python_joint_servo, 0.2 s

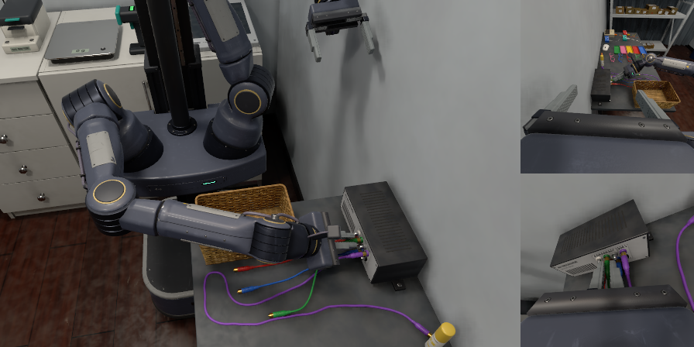R joints -13 95 69 53 136 -45 -32, 472 351 847, -19 83 -52, 94 -1 -35, 10. L joints 70 -42 -29 119 47 88 73, 156 400 1123, 90 2 -43, -1 -100 -7, 110. Torso joints 425. Camera 900 77 1571, -67 12 -73, 17 98 0
right.servo_j([-0.218, 1.661, 1.202, 0.926, 2.367, -0.785, -0.558])
right.gripper.move(0.010)
left.servo_j([1.216, -0.729, -0.511, 2.084, 0.815, 1.541, 1.274])
left.gripper.move(0.110)
torso.move(0.425)

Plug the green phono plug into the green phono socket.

right.servo_j([-0.220, 1.660, 1.201, 0.925, 2.366, -0.787, -0.556])
right.gripper.move(0.000)
